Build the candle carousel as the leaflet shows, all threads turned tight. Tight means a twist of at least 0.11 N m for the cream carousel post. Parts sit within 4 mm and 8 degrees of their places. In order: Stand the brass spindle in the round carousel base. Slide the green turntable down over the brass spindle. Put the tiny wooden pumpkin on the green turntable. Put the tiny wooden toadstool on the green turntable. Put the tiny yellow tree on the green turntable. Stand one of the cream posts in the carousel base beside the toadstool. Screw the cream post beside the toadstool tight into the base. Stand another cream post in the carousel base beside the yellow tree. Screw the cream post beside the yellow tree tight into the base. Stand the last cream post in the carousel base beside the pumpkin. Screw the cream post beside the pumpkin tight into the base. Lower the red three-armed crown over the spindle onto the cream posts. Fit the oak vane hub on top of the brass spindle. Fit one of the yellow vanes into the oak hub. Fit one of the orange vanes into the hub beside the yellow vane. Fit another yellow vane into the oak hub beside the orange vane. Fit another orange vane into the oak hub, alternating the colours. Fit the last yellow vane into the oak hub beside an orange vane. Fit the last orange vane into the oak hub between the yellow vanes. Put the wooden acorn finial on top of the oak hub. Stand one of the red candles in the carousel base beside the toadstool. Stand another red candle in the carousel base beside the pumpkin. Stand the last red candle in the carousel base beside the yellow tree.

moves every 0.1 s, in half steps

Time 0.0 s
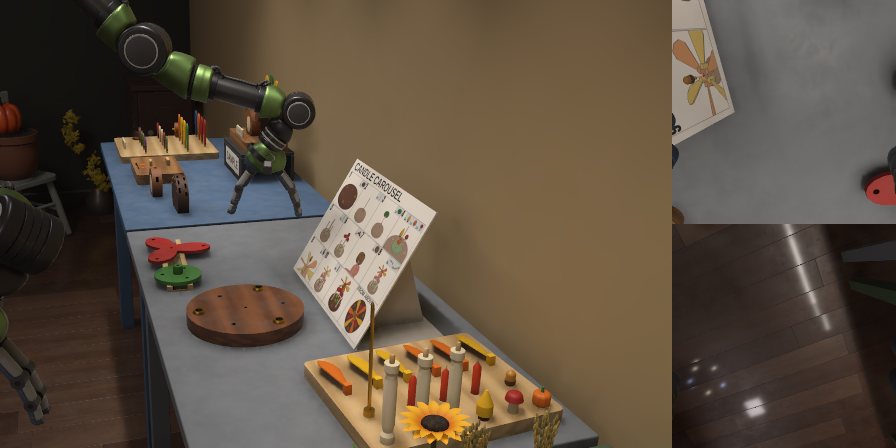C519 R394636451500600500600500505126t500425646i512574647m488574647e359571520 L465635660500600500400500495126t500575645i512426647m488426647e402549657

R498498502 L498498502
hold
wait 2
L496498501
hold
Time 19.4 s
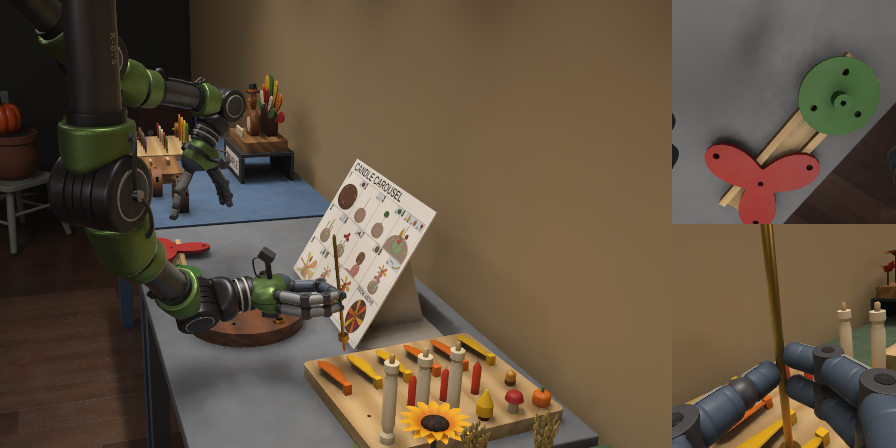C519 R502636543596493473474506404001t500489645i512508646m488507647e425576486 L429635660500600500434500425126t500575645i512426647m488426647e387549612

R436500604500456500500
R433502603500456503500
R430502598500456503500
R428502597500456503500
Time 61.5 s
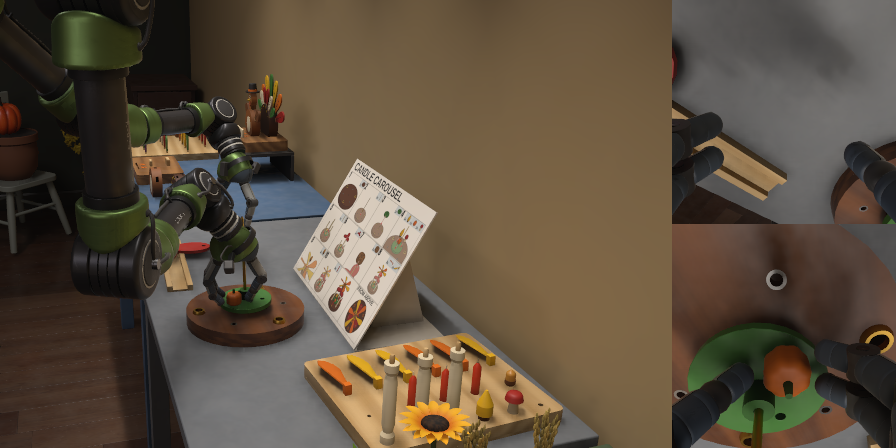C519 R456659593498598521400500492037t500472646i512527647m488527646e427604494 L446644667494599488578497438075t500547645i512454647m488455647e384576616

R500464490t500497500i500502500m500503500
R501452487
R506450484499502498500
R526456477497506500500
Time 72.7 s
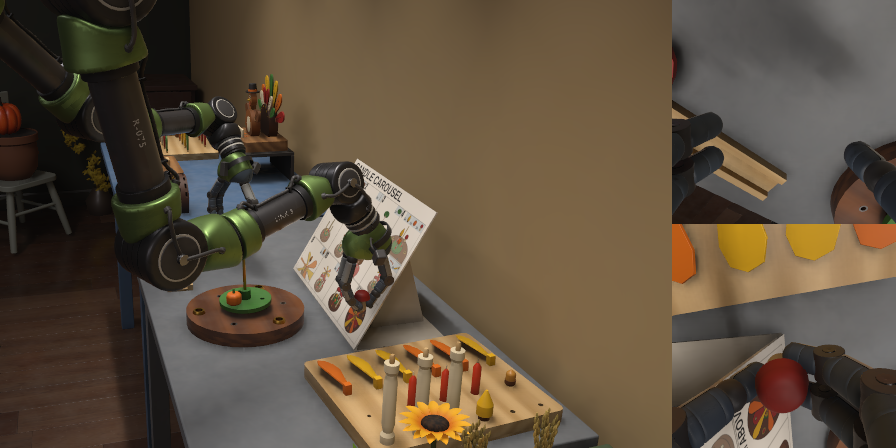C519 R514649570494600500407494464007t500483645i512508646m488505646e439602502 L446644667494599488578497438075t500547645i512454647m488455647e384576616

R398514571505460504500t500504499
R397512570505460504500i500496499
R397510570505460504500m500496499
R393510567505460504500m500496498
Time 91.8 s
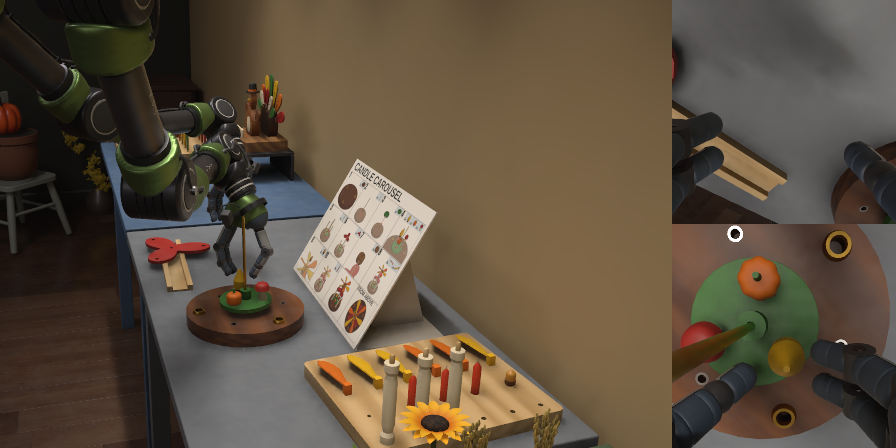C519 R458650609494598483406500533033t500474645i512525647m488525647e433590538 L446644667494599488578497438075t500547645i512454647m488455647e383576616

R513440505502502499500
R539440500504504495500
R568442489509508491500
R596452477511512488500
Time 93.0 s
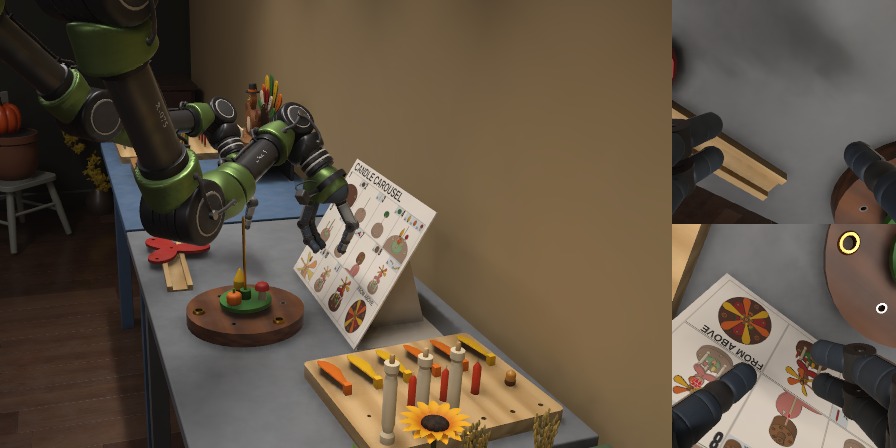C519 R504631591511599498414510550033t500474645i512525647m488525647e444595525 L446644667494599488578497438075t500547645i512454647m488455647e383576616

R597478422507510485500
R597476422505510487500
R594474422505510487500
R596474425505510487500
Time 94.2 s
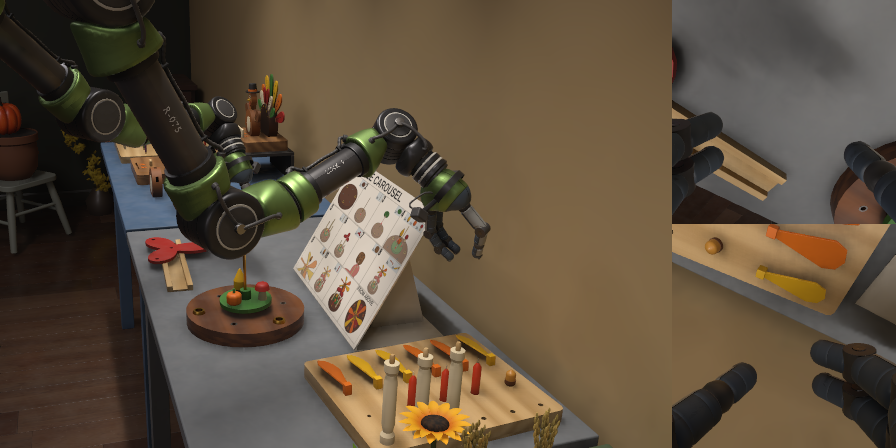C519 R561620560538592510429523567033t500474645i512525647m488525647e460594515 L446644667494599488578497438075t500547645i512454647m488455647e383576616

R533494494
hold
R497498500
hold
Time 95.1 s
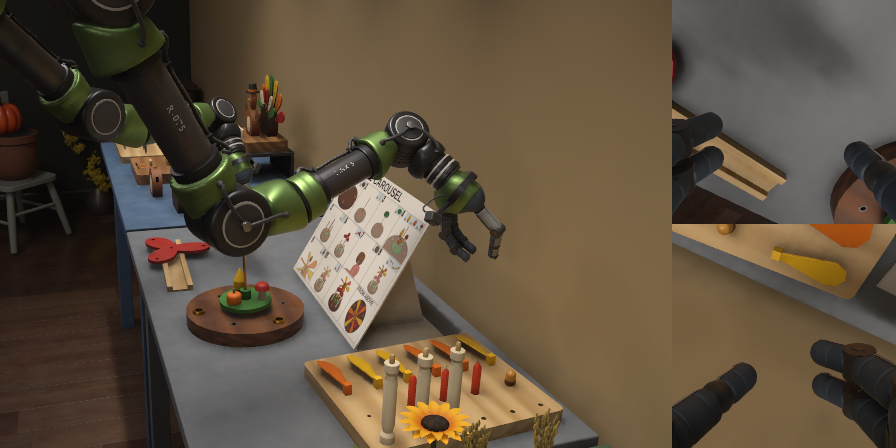C519 R566620559541590511430523568033t500474645i512525647m488525647e462593515 L446644667494599488578497438075t500547645i512454647m488455647e383576616

hold
hold
R499496498
R499490498e501490502 L499490498e503486505
R499476498e501478502 L499476498e503474505
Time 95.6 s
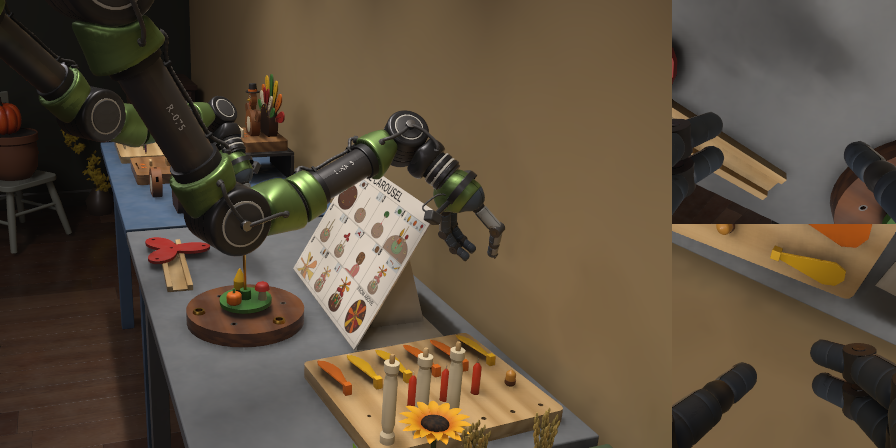C519 R566619559541590511430523568033t500474645i512525647m488525647e462593515 L446643667494599488578497438075t500547645i512454647m488455647e383576616

R497460500e501462502 L499460498e502458503
R497446500e502452503 L496446498e502450503
R497436500e505446504 L496436498e501446502
R499440498e504446502 L496440498e502444503
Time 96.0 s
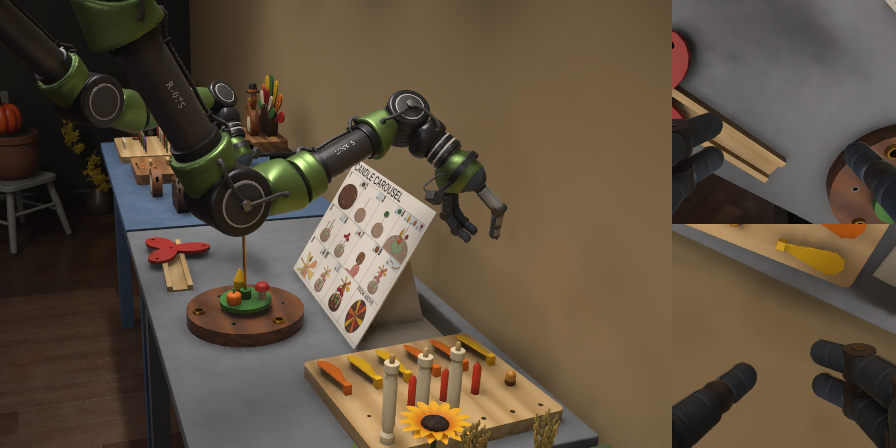C519 R566609559542590511430523568033t500474645i512525647m488525647e462585515 L446634667494599488578497438075t500547645i512454647m488455647e383569616

R499444498e504446502 L499444498e503444505
R499448498e501448502 L499448498e503444505
R499450498e501450502 L499450498e503444505
R499450498e501450502 L498450497e503444505
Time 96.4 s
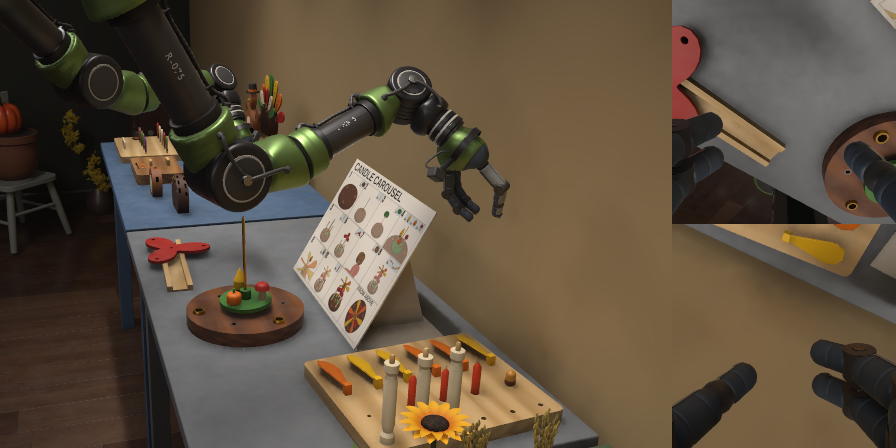C519 R566600559542590511430523568033t500474645i512525647m488525647e462576515 L446625667494599488578497438075t500547645i512454647m488455647e383560616

R496450498e501450502 L498450497e503444505
R496450498e501450502 L498450497e503444505
R497452500e501450502 L497452500e503444505
R499462498e501450502 L497460500e505444507
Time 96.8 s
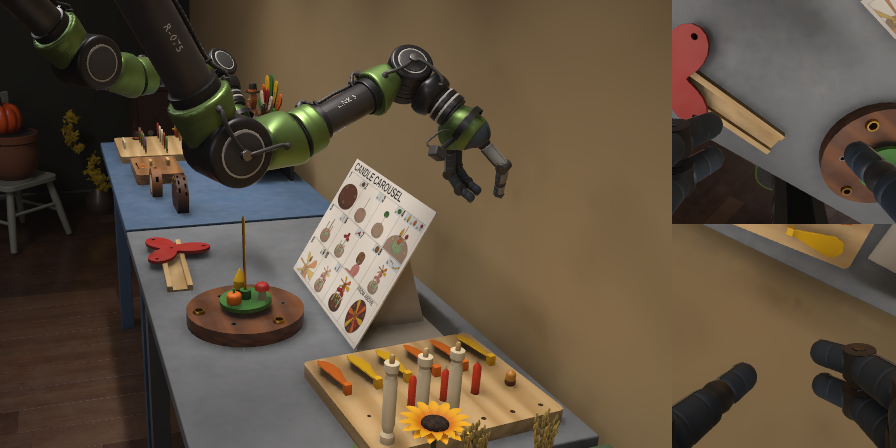C519 R566592559542590511430523568033t500474645i512525647m488525647e462567515 L446616667494599488578497438075t500547645i512454647m488455647e383551615

R499476498e500464500 L497476500e505456507
hold
hold
hold
hold
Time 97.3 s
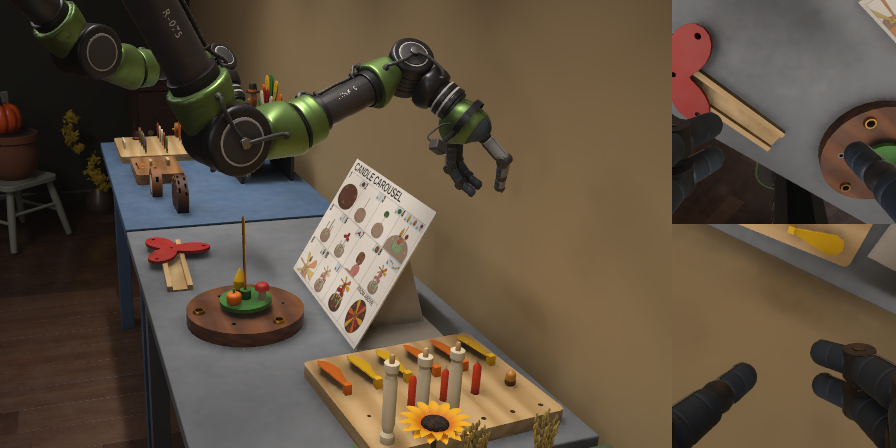C519 R566590559541590511430523568033t500474645i512525647m488525647e462563515 L446614667494599488578497438075t500547645i512454647m488455647e383546616

R494516467497502507500 L498496497
R488538435494506512500
R480554409491508519500
R474560401491508521500
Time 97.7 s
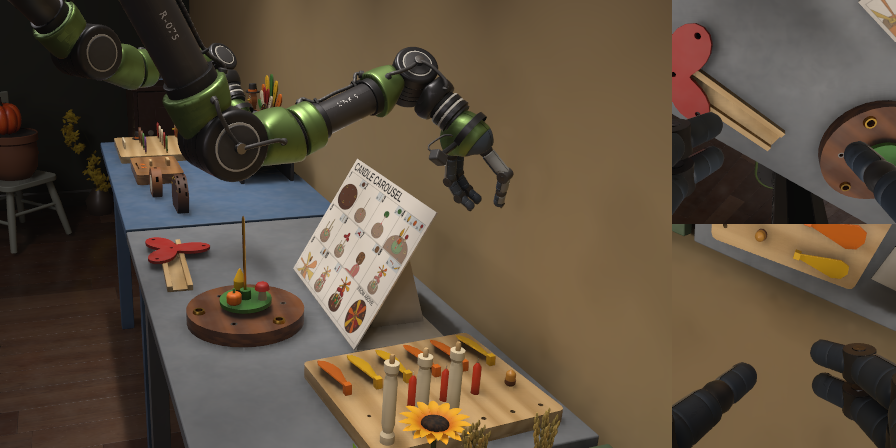C519 R564596550536593507431521569033t500474645i512525647m488525647e460565512 L446614667494599488578497438075t500547645i512454647m488455647e383546616

R469562400492508523500
R467564401493508522500
R468564403494508523500
R470564401496508522500
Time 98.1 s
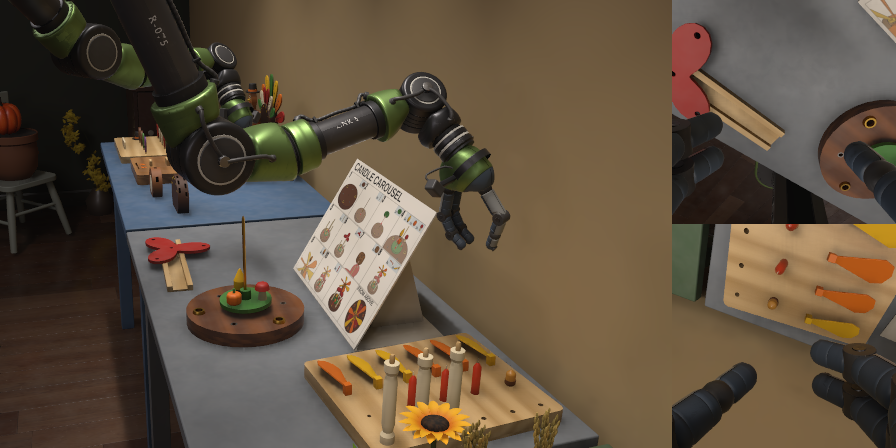C519 R558607532523597502432515572033t500474645i512525647m488525647e457567505 L446614667494599488578497438075t500547645i512454647m488455647e383546616

R470564399498508521500
R472562397498510521500
R470560399499510520500
R470556401501510519500
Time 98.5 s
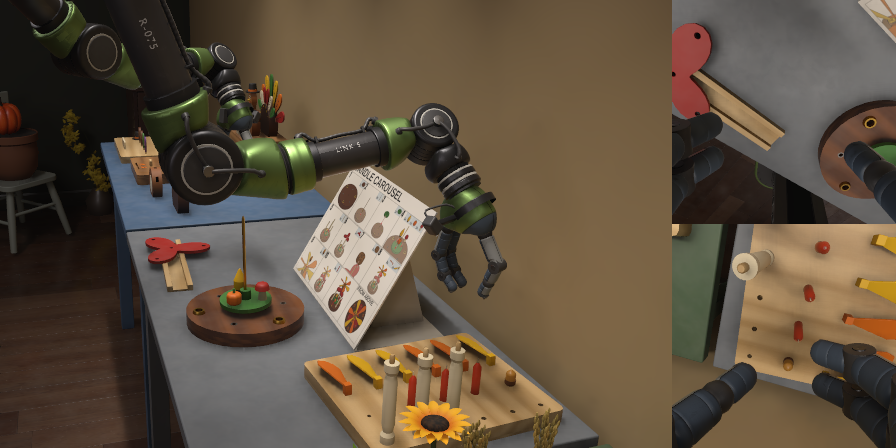C519 R553619514509600500435506575033t500474645i512525647m488525647e455569499 L446614667494599488578497438075t500547645i512454647m488455647e383546616

R472552412501508516500
R477546428500508514500
R485530457
hold
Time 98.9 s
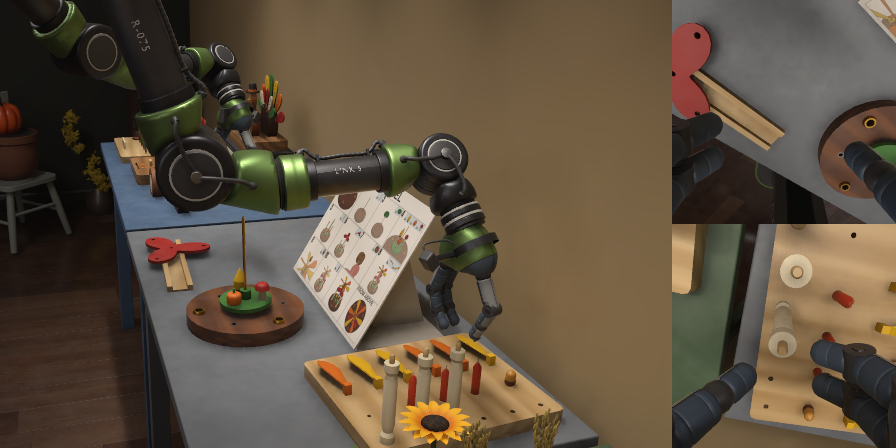C519 R549628501500600501438500578033t500474645i512525647m488525647e453570495 L446614667494599488578497438075t500547645i512454647m488455647e383546616

R495502496
hold
hold
hold
hold
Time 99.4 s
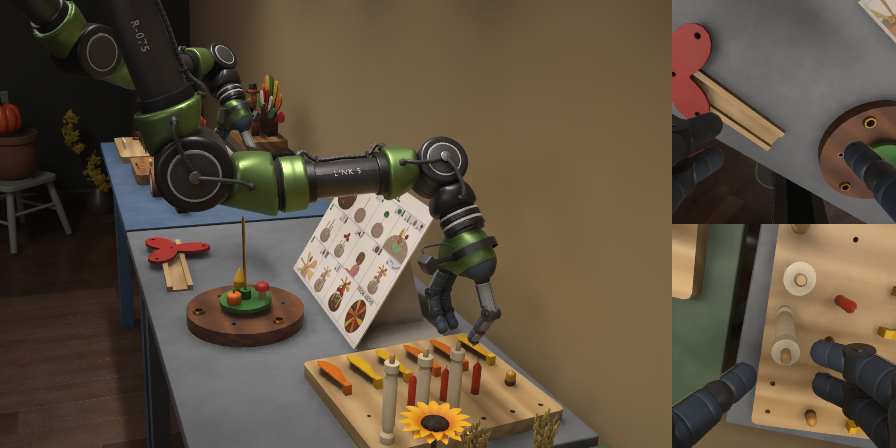C519 R549628500500600500438500579033t500474645i512525647m488525647e453570495 L446614667494599488578497438075t500547645i512454647m488455647e383546616

R499514498
R497528500
R497536500
R498534501
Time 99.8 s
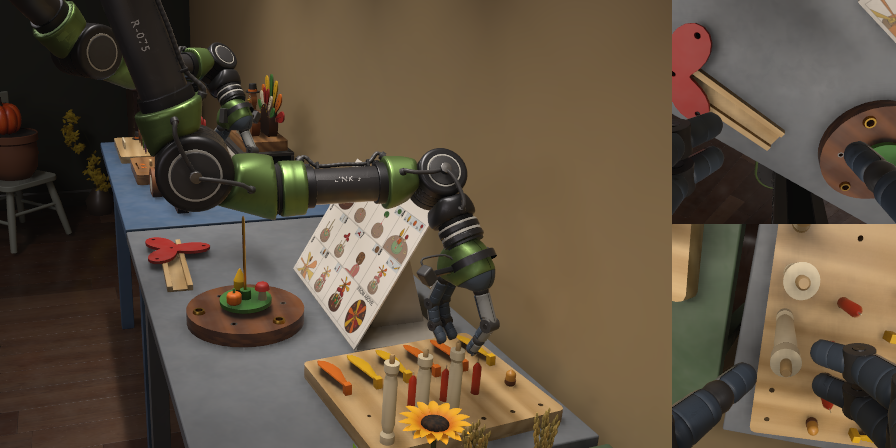C519 R549633500500600500438500579033t500474645i512525647m488525647e453570495 L446614667494599488578497438075t500547645i512454647m488455647e383546616

R500528500
R499522498
hold
R497504500
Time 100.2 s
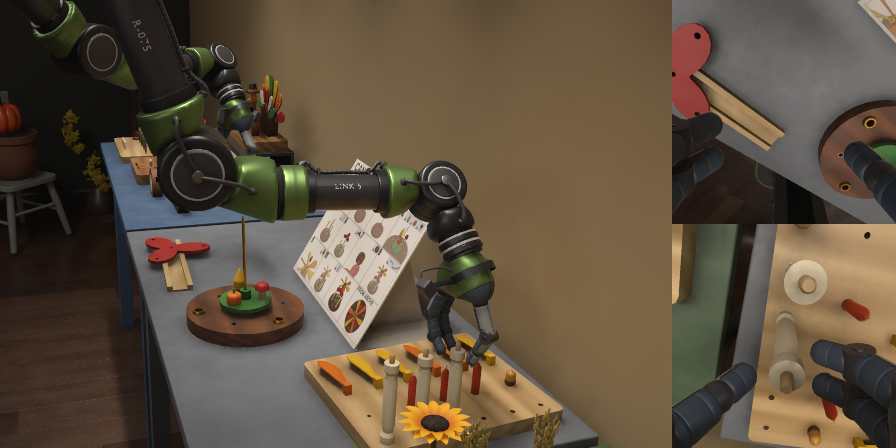C519 R549637500500600500438500579033t500474645i512525647m488525647e454569496 L446614667494599488578497438075t500547645i512454647m488455647e383546616

R497500500
Rt500504500i500496500m500496500
Ri500495500m500495500
Rt500504500i500495500m500495500
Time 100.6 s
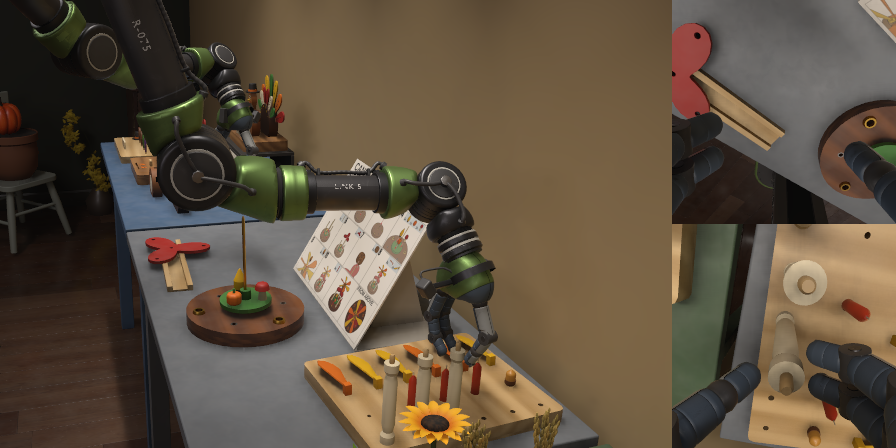C519 R549637501500600500438500579027t500477645i512521647m488521647e454569496 L446614667494599488578497438075t500547645i512454647m488455647e383546616

Rt500504500i500495500m500495500
Rt500504500i500495500m500495500
Rt500504500i500495500m500495500
Rt500504500i500495500m500495500
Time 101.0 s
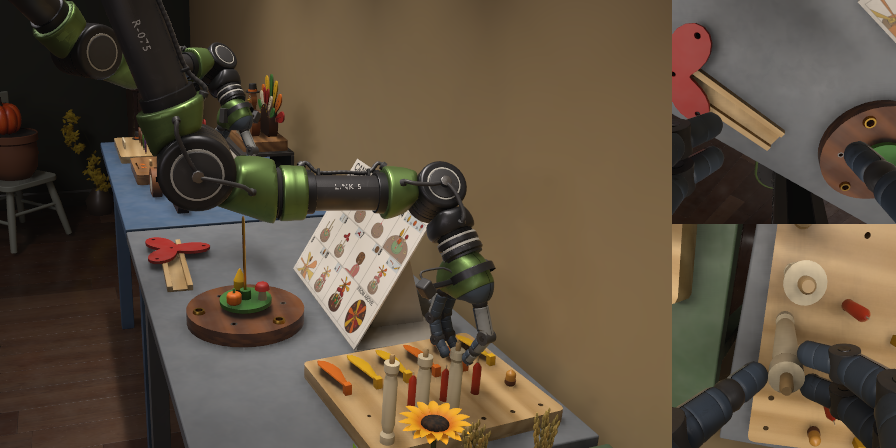C519 R549637501500600500438500579017t500482645i512516647m488516647e454569496 L446614667494599488578497438075t500547645i512454647m488455647e383546616

Rt500504500i500495500m500495500
Rt500499500i500495500m500495500
Rt500502499i500498499m500498499
Rt500507498i500496498m500496498
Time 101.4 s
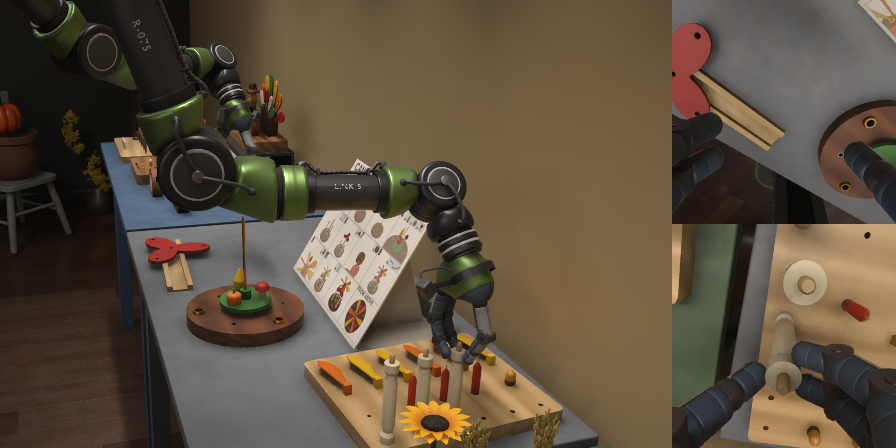C519 R549637501500600500438500579015t500481646i512514647m488514647e454569496 L446614667494599488578497438075t500547645i512454647m488455647e383546616

Rt500512496i500494497m500494497
Rt500512496i500493497m500493497
Ri500492497m500492497
Rm500491497
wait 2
R497488500
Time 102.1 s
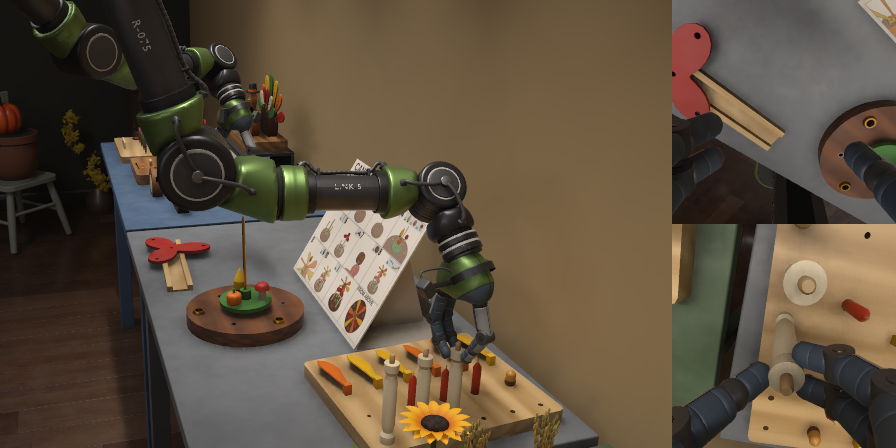C519 R549637501500600500438500579012t500484645i512514646m488514647e454569495 L446614667494599488578497438075t500547645i512454647m488455647e383546616

R497478500
R497468500
R497462502500498500500
R493454515500494500500
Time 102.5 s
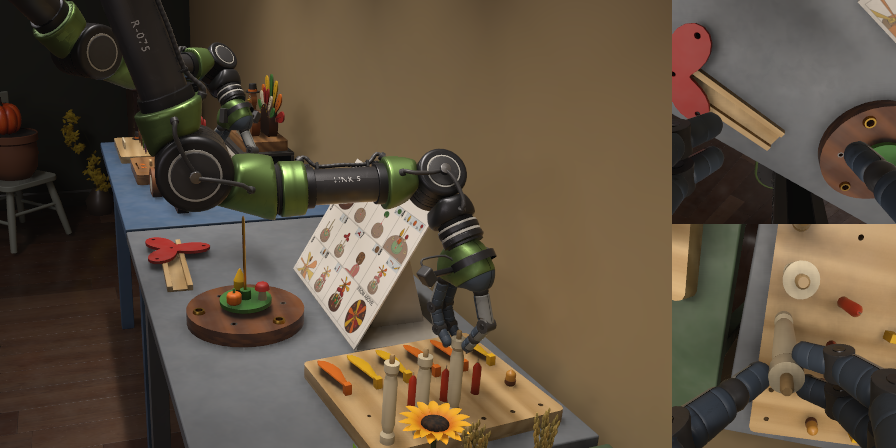C519 R549632501500600500438500578012t500484645i512514646m488514647e453570495 L446614667494599488578497438075t500547645i512454647m488455647e383546616

R487448531501488502500
R479446557500476503500
R469450578501466504500
R462458592501460504500
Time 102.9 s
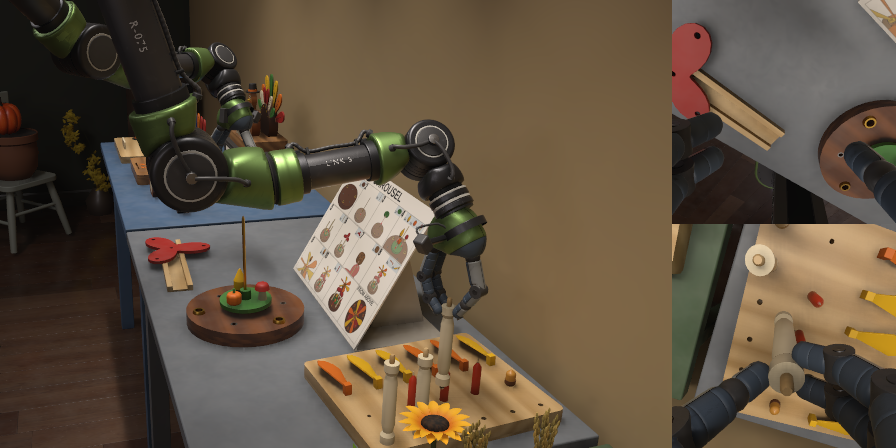C519 R545623512499600500426499567012t500484645i512514646m488514647e451570497 L446614667494599488578497438075t500547645i512454647m488455647e383546616

R457468596501458504500
R455476595501456504500
R451484593502456503500
R449488592502456503500
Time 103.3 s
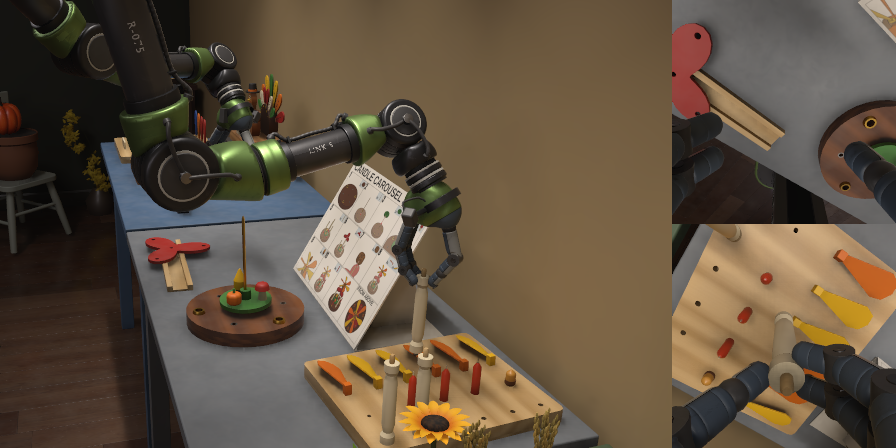C519 R537619529496600500411497545012t500484645i512514646m488514647e446571499 L446614667494599488578497438075t500547645i512454647m488455647e383546616

R448492590501458502500
R446496589501458502500
R443500589503456500500
R440504586503456500500
